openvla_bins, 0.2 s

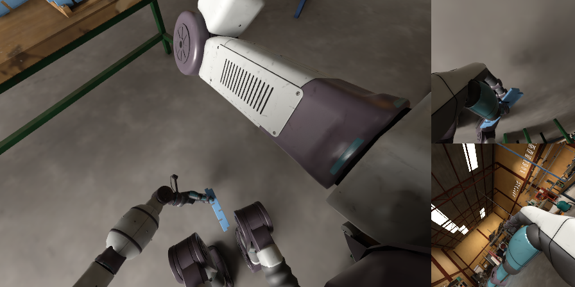R 364 -463 -36, 26 -94 21, 91 16 -39, 119, tips 21 -14 152, 30 130 154, 6 130 155. L -27 298 850, 99 12 -5, 0 -37 -93, 1, tips 21 -47 154, 34 -67 155, 10 -69 155. Base. Head -25 69. Camera 1013, 0 -36 -93

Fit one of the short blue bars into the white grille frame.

128 128 128 128 128 128 255 128 128 128 128 128 128 128 128 128 115 102 134 128 127 129 0 128 128 128 128 128 128 128 128 128 128 128 128 128 128
